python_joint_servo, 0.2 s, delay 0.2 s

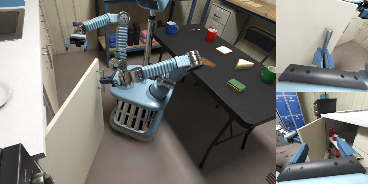R joints 24 -36 -21 124 61 67 73, 326 -360 861, 87 48 -12, 49 -87 9, 94. L joints 22 21 63 117 33 21 104, 416 -126 758, 16 -90 -41, -99 -17 0, 12. Torso joints 190. Camera 1106 325 1431, -70 -23 -68, -38 92 8
right.servo_j([0.421, -0.622, -0.369, 2.163, 1.057, 1.177, 1.274])
right.gripper.move(0.094)
left.servo_j([0.382, 0.368, 1.107, 2.040, 0.580, 0.362, 1.810])
left.gripper.move(0.012)
torso.move(0.190)

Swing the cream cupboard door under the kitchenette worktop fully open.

right.servo_j([0.422, -0.624, -0.368, 2.164, 1.057, 1.175, 1.275])
left.servo_j([0.998, 0.231, 1.435, 2.096, 0.722, 0.686, 1.556])
left.gripper.move(0.000)
